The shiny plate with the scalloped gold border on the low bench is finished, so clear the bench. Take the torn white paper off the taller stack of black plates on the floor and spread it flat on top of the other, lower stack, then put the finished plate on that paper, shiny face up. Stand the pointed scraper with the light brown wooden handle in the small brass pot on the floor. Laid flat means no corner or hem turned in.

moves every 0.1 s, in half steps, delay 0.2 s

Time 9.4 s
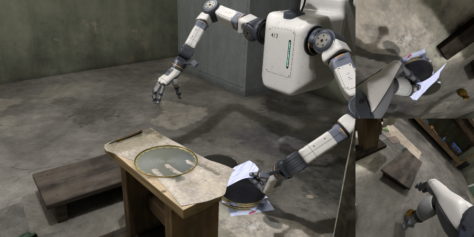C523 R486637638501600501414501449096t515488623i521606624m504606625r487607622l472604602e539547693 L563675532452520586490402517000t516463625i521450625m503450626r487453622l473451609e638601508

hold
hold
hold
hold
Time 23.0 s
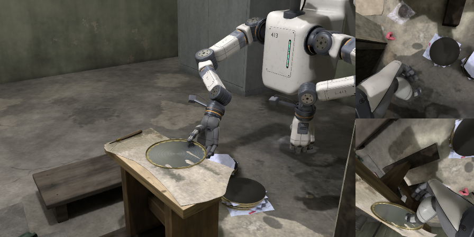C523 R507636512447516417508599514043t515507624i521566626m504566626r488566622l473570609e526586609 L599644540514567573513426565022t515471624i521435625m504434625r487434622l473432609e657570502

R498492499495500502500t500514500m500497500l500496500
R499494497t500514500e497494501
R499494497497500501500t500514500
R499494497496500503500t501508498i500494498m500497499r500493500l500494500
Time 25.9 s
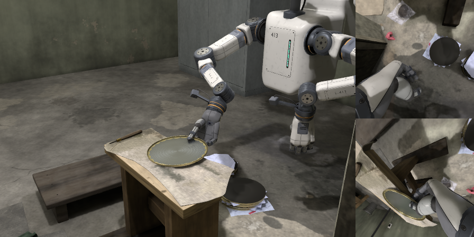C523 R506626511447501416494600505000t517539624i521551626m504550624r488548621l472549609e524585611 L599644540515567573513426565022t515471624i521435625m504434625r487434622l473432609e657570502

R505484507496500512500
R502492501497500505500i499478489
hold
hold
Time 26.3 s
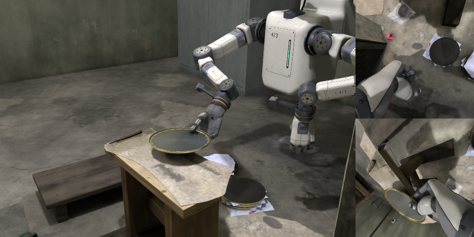C523 R507620513446494416482598504000t516539624i520552626m504549624r488547621l472549609e523584612 L599644540515567573513426565022t515471624i521435625m504434625r487434622l473432609e657570502

R514492525
R527484552
R530486569499496502500
R530494578499492502500
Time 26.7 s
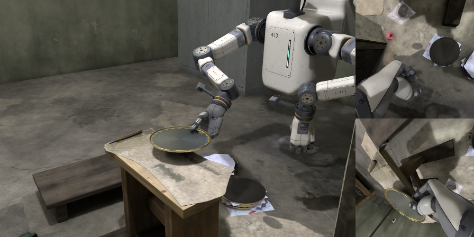C523 R509620515446494416482598504000t516539624i520552626m504549624r488547621l472549609e522584614 L599644540515567573513426565022t515471624i521435625m504434625r487434622l473432609e657570502

R528506586497492501500
R524514589497492501500
R524520589499492502500
R524526589499492502500
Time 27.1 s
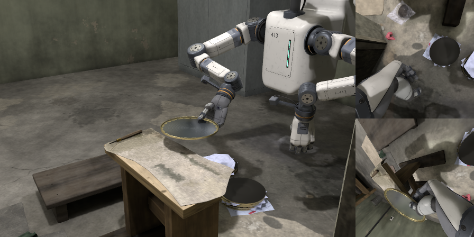C523 R516619532450493414482598503000t516539624i520551626m504549624r488547621l472549609e518584628 L599644540514567573513426565022t515471624i521435625m504434625r487434622l473432609e657570502

R521530585499492502500t501530485m500491496r500498499
R521534587500494500500
R521534585498494499500
R523536586497494501500
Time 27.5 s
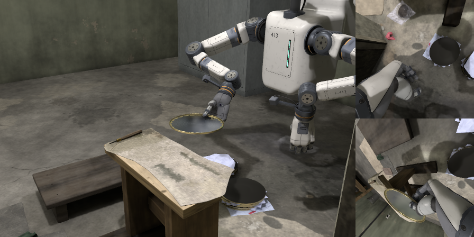C523 R521624551456493411481598502000t516539624i520552626m504549624r488547621l472549609e517586646 L599644540514567573513426565022t515471624i521435625m504434625r487434622l473432609e657570502

R522536583499494502500
R522536583502494501500
R521536583503496499500
R521540583505496498500
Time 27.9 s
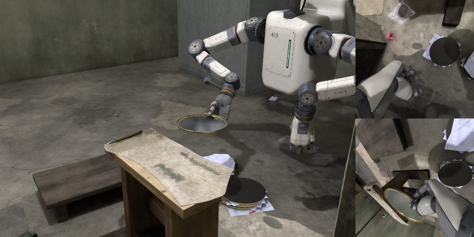C523 R526632570460494409482598501000t516539624i520551626m502549624r488547621l472549609e522587665 L599644540514567573513426565022t515471624i521435625m504434625r487434622l473432609e657570502

R521540581505494498500t501530485m503491495
R521540581505494498500
R521542581505494498500
R521544578505496498500
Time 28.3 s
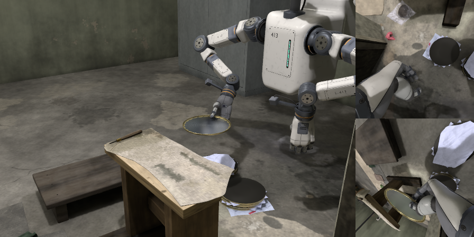C523 R531641588464498407483598504000t516539624i520551626m503549624r488547621l472549609e529583680 L599644540515567573513426565022t515471624i521435625m504434625r487434622l473432609e657570502

R522546576505496498500
R521548578505494498500
R520550575507494499500
R521550574507494499500
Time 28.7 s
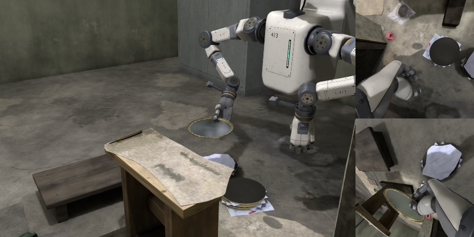C523 R536651606467503406485598509000t516539624i520551626m505549624r488547621l472549609e536579689 L599644540515567573513426566022t515471624i521435625m504434625r487434622l473432609e657570502

R521552569505494498500t500530486m500490494
R519556568505496498500e512516504
R517556558505496498500
R514556552507496499500
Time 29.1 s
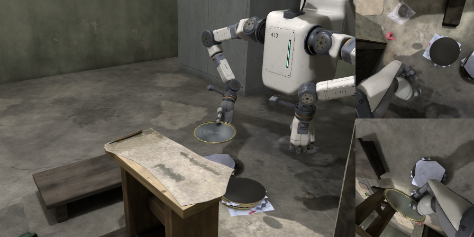C523 R541662622472509405486598514000t516539624i520551626m505549624r488547621l472549609e539579692 L599644540514567573513426566022t515471624i521435625m504434625r487434622l473432609e657570502

R511556544507496499500
R511556539505496498500
R510554530505498498500
R507552522507500499500
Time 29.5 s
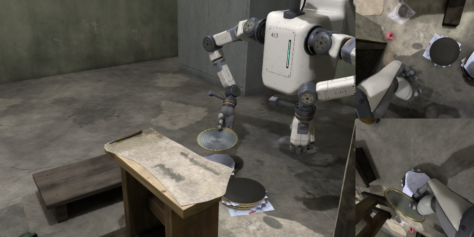C523 R545675634475515404487597518000t516539624i520551626m504549624r488547621l472549609e540584691 L599644540515567573513426566022t515471624i521435625m504434625r487434622l473432609e657570502

R503550515505500498500t499530485m501490493r500499500
R502546510505500498500
R501528503
hold
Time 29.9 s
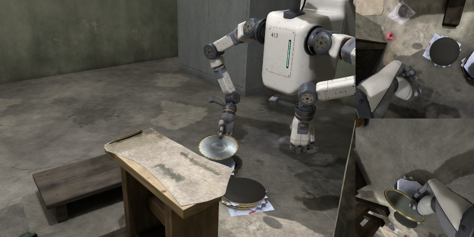C523 R547687640476519405488597522000t516539624i520551626m505549624r488547621l472549609e542592687 L599644540515567573513426566022t515471624i521435625m504434625r487434622l473432609e657570502

hold
hold
R500514500503500499500t498523490i499484493m498491495
R500530500505500498500t497518493i499487494m498492496
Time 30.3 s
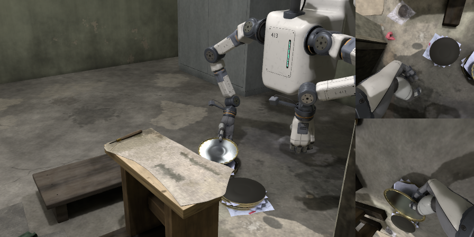C523 R547691640476521405488596524000t516539624i520551625m507549624r487547622l472549609e542595686 L599644540515567573513426566022t515471624i521435625m504434625r487434622l473432609e657570502

R501536498t496514494i499489495m498493496r500499500
R501532498505502498500t497512496i500490496m499494497
R502526501509502496500t498510496r501500500
R503520504511502492500t498510497i500492497m501495497r501500500
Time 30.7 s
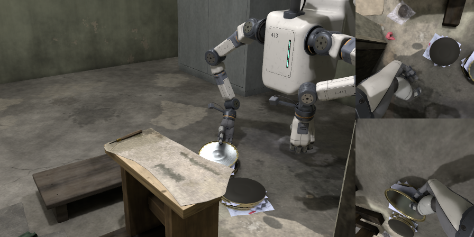C523 R547696640476524406489596527000t515538624i519552625m505549624r487547622l472549609e543599683 L599644540515567573513426566022t515471624i521435625m504434625r487434622l473432609e657570502

R501516503513502489500t499509497i499493498m501496498
R502514501514502487500m501497498r499500500
R501512503516502486500t499508497i499492497
R501512503516504486500
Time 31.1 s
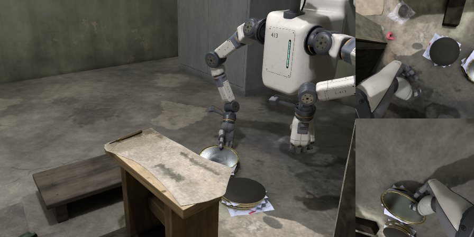C523 R547701640477532408495594534000t514537624i521551626m504549624r488548622l472549609e543600682 L599644540515567573513426566022t515471624i521435625m504434625r487434622l473432609e657570502

R501512503515504488500t500508497i500494497r500498499
R501512503515504488500r501498499e487496491
R501514503518504487500m500497499e483498485
R502514501517504489500i499495498
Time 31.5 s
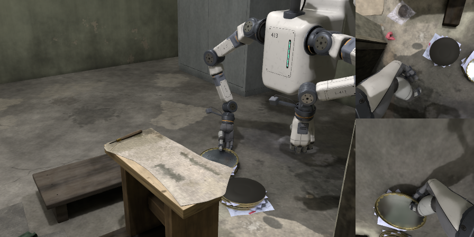C523 R548704641478545413505589545000t514536624i521550625m504550624r487549623l472549609e541598682 L599644540515567573513426566022t515471624i521435625m504434625r487434622l473432609e657570502

R502512501518504491500t502511497i499496499m500499500r501496498
R500512500519502494500e488502485
R500508500512500495500
hold
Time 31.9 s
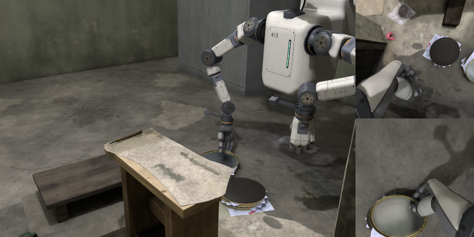C523 R548708642480557421513582556001t514535624i521552626m504550625r487550623l472549609e537598678 L599644540515567573513426566022t515471624i521435625m504434625r487434622l473432609e657570502

hold
Rt500497500i500502500m500502500r500502500l500502500
Rt500493501
Rt500492501r500502500
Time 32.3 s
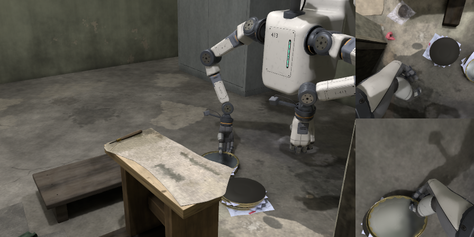C523 R548709642481561423515579559002t514534625i521553626m504550625r487550623l472549609e537598678 L599644540514567573513426565022t515471624i521435625m504434625r487434622l473432609e657570502

Rt501492501i499502500m500502500r500502500l500502500
Rt500493500i500502500
Rt499494500r500502500l500502500
Rt498495500i501503501m500502500r500502500l500502500
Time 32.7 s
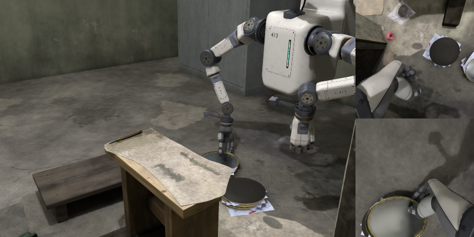C523 R548709642481562424515579560012t514525626i521555626m504551624r487553623l472552609e536598677 L599644540515567573513426565022t515471624i521435625m504434625r487434622l473432609e657570502

Rt498494500i500504501r500502500
Rt498494500r500502500l500502500
Rm500504501r500502500
Rt499495499i500503500m500504502r500502500l500502500
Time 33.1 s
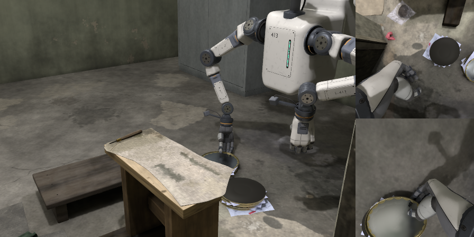C523 R548709642481562424515579560021t512518626i521558627m504551623r487555623l472554609e536598677 L599644540514567573513426566022t515471624i521435625m504434625r487434622l473432609e657570502

Rt499496499i501504501r500502500l500502500
Rt499496499m500504502r500503500
R499502502t500500499i501504501m500512504l500507500
R501504512i501505502m500513505r499505501l500507500
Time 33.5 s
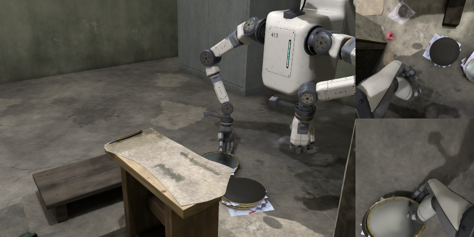C523 R548709642481562424515579560027t511513625i521559627m504551623r487557623l472556609e536598677 L599644540514567573513426566022t515471624i521435625m504434625r487434622l473432609e657570502

R504504522t500501500i501506502m499513505r498507502l501508500
R506504532i500506501m499514505r497509503
R509504536m498514505r497510503
R510500537i499507501r498509502l500501500
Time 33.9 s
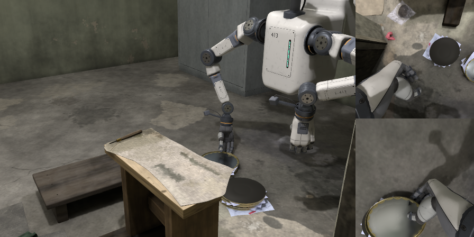C523 R548708643481561423515579559028t511513624i522559628m504553625r486559623l472564609e537598678 L599644540514567573513426566022t515471624i521435625m504434625r487434622l473432609e657570502

R510496532m498513504r500509501
R507488517502500501500i500507501m499511503r502506500
R501484503i501507501m500509501r503501499
R497488489i501507501m501508500r502494499
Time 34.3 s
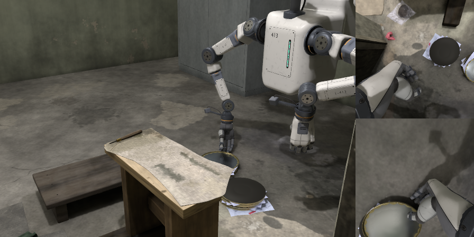C523 R550707648481561423516579559033t511513625i521563628m503559627r485566625l473566609e539596682 L599644540514567573513426565022t515471624i521435625m504434625r487434622l473432609e657570502

R496496482i501507501m501501498r500494498
R495500479t501501500i501507500m501498498r500497498
R495500479i500507500m500496498r500501498
R495500479i500503500m500497499e497502496
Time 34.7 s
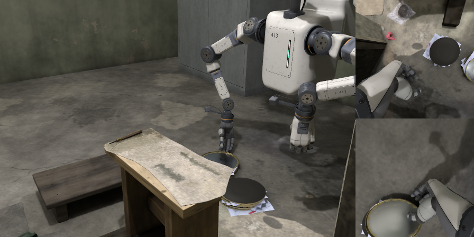C523 R549705646481562424515579560041t511513625i522571629m504567627r487562623l473566609e537595682 L599644540515567573513426565022t515471624i521435625m504434625r487434622l473432609e657570502

R494500477i499502500e499504497
R496500478i500505500
R494500477i500506500m500498500
Rm501498499
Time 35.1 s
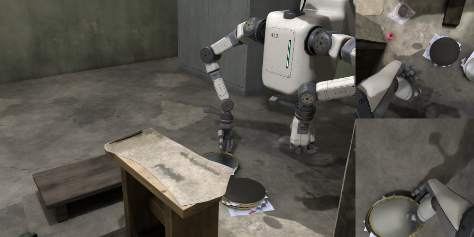C523 R548705642481562424515579560040t512513625i521574629m504564626r487564622l473566609e536595680 L599644540514567573513426565022t515471624i521435625m504434625r487434622l473432609e657570502

Rm501498499
R498502495
Rm500499500
Rm499500500
R499500497
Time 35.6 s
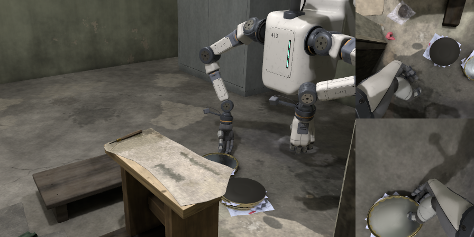C523 R547705640481562424515578560040t512513625i521575629m505563625r487564622l473566609e536595679 L599644540514567573513426566022t515471624i521435625m504434625r487434622l473432609e657570502

R502490510m500501500
R507474526
R510456532
R507442526e511448544
R504430522e514436548
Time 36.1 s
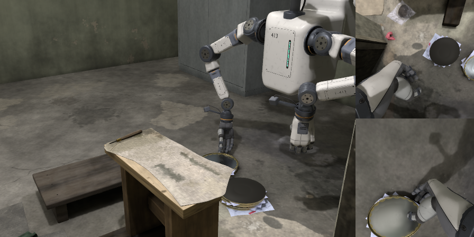C523 R548702642481562424515579560042t512514625i521579629m504563625r487564622l473566609e536593682 L599644540514567573513426565022t515471624i521435625m504434625r487434622l473432609e657570502

R506420519e520428549
R504414513e525422547
R502412510
R500444504
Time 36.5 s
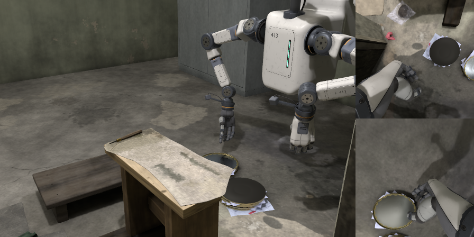C523 R550687648481562424515578560042t512514625i521579629m504564625r487564622l473566609e539579692 L599644540515567573513426566022t515471624i521435625m504434625r487434622l473432609e657570502

R500480500
hold
hold
hold
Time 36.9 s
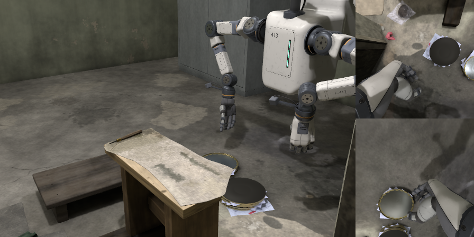C523 R550675649481562424515578560042t512514625i521579629m504564625r487564622l473566609e543568698 L599644540515567573513426565022t515471624i521435625m504434625r487434622l473432609e657570502

Rt500497500i499504499m500496498r500499499
Rt501490501i497513499m500485486r501489493l501495498
Rt502481500i495521496m501480468r502477474l505481487
Rt503479499i495522495m502486460r503477455l507472468
Rt503485498m501495466r501489456l505480458
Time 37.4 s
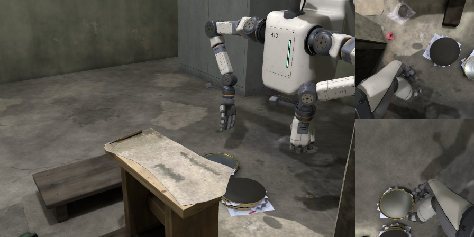C523 R550675649481562424515579560045t512510625i520584629m504558621r488561620l473565609e543568698 L599644540515567573513426566022t515471624i521435625m504434625r487434622l473432609e657570502

Rt502492498r501500472l501493468
Rm500500492r500501492l500501482
Rr500500498l500500496
Rr500500498l500500498
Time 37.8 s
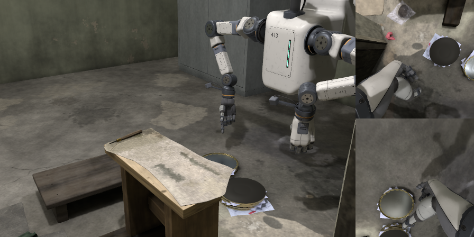C523 R550675649481562424515579560070t515489624i516605624m506544577r490540570l479538567e543568698 L599644540515567573513426566022t515471624i521435625m504434625r487434622l473432609e657570502

Rt500506501i500494501l500500498
R489486481498520499500t500517502i500482502
R475468456496546495500t500516501
R469458442494560495500t500513500i500487500
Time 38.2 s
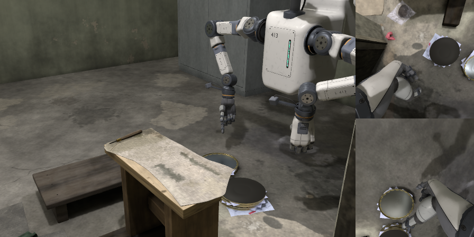C523 R550675649479562424516579560066t515492624i515602625m506543575r490540567l479539560e543568698 L599644540515567573513426566022t515471624i521435625m504434625r487434622l473432609e657570502

R468458441494562495500t500511500i500489500
R468458441491560495500t500514500i500489500
R468458439489560495500t500514500i500488500
R468460439489560495500t500510500i500488500
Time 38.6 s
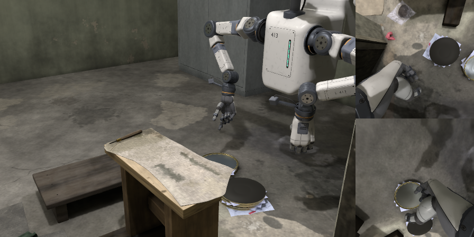C523 R541666637450560437542580543038t515510625i515582625m506543575r490540566l479539560e542569697 L599644540515567573513426566022t515471624i521435625m504434625r487434622l473432609e657570502

R467462438488560496500t500508500i500495500
R465460437486560497500t500502500i500495500
R466462440484560496500t500503500i499497500
R464464439484560496500t500505499i500492499m500500499
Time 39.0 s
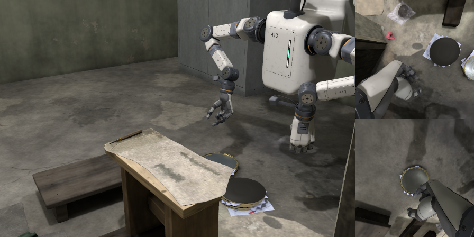C523 R533657624428558461558580513019t515523625i516571626m506543575r490540566l479539560e536575691 L599644540515567573513426566022t515471624i521435625m504434625r487434622l473432609e657570502

R464464439484558496500t500502500i500499500m500501500
R465464441482558495500e465522441
R464464443479558496500
R463464441479558496500
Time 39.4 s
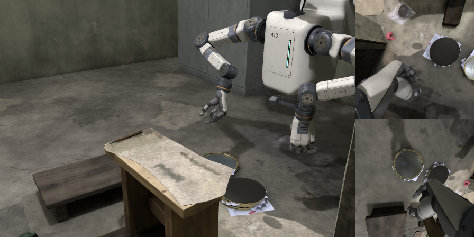C523 R525649612419557489558578476014t515526624i516567625m506544574r490540566l479539560e529582680 L599644540515567573513426566022t515471624i521435625m504434625r487434622l473432609e657570502

R463466441478558495500
R462468442477556497500
R461468444477556497500
R461468444475556496500
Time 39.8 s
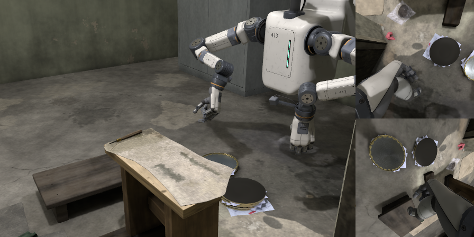C523 R517642600421560516542570442016t515525625i516569626m506544574r490540566l479539560e523586667 L599644540515567573513426566022t515471624i521435625m504434625r487434622l473432609e657570502

R462468447474554498500
R462468447472554497500
R463470450472554497500
R463470450471554499500
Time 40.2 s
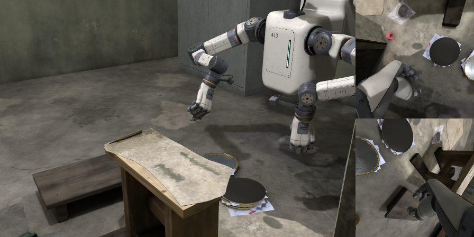C523 R509635588434566535513556418016t515525625i516569626m506544574r490540566l479539560e520589656 L599644540515567573513426566022t515471624i521435625m504434625r487434622l473432609e657570502

R462472451469554500500
R463472454467552499500
R463474454467550499500
R463474454467550499500e500498460
